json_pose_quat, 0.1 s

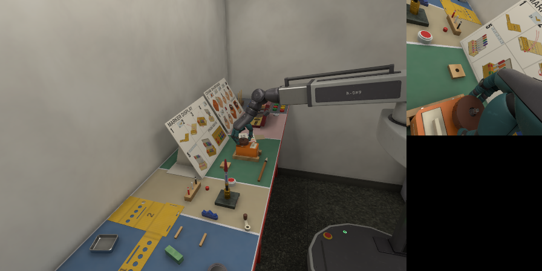R 671 -95 889, -5 -3 -100, 84 54 -6, 49, tips 15 15 122, 25 78 123, 6 79 123, -8 29 65, -16 31 57. Base. Camera 506 902 1413, 32 -84 -43, -95 -31 -9
{"arm": {"position": [0.671, -0.095, 0.889], "rotation": [0.017, -0.479, -0.877, 0.026], "gripper": 0.049, "thumb": [0.015, 0.015, 0.122], "index": [0.025, 0.078, 0.123], "middle": [0.006, 0.079, 0.123], "ring": [-0.008, 0.029, 0.065], "little": [-0.016, 0.031, 0.057]}, "base": [0.000, 0.000, 0.000]}

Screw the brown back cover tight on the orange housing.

{"arm": {"position": [0.670, -0.095, 0.890], "rotation": [0.018, -0.680, -0.732, 0.021], "gripper": 0.034, "thumb": [0.017, 0.035, 0.117], "index": [0.023, 0.066, 0.121], "middle": [0.006, 0.067, 0.120], "ring": [-0.008, 0.029, 0.063]}}
